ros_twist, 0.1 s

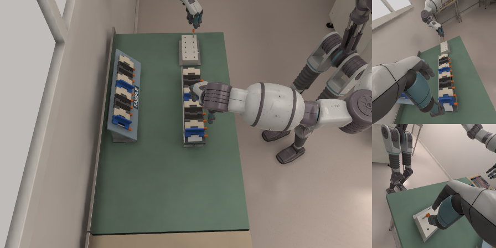R 571 -447 141, 1 -2 -100, -21 98 -2, 9, tips 22 37 153, 23 79 155, 9 55 93. L 800 126 268, 0 0 -100, 3 100 0, 94, tips 21 0 153, 30 -115 155, 6 -115 155. Base. Camera 1166 728 1282, -23 -47 -85, -91 42 1

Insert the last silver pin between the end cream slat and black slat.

right_twist: {linear: {x: -0.008, y: -0.008, z: -0.001}, angular: {x: 0.01, y: 0.03, z: -0.03}}
right_gripper: {position: 0.010}
right_thumb: {thumb_x: 0.000, thumb_y: 0.000, thumb_z: 0.000}
right_index: {index_x: 0.000, index_y: 0.000, index_z: 0.000}
right_middle: {middle_x: 0.000, middle_y: 0.000, middle_z: 0.000}
left_twist: {linear: {x: 0.000, y: 0.000, z: 0.000}, angular: {x: 0.00, y: 0.00, z: 0.00}}
left_gripper: {position: 0.095}
left_thumb: {thumb_x: 0.000, thumb_y: 0.000, thumb_z: 0.000}
left_index: {index_x: 0.000, index_y: 0.000, index_z: 0.000}
left_middle: {middle_x: 0.000, middle_y: 0.000, middle_z: 0.000}
cmd_vel: {linear: {x: 0.000, y: 0.000}, angular: {z: 0.00}}
